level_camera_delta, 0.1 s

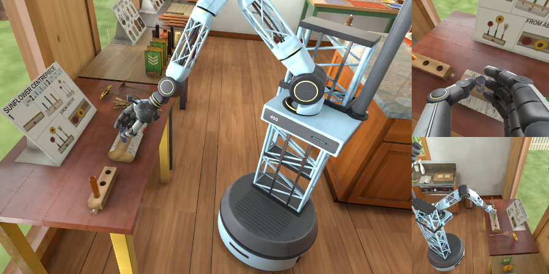R -293 760 941, -70 69 -18, -25 -1 97, 18, tips 0 -22 175, 30 16 178, 0 19 178, -30 17 178. Base. Camera 881, 4 63 77, 100 -7 0

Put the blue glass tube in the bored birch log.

R501511499500500501486t500502499i500500500m500495498r500500500 B500500500
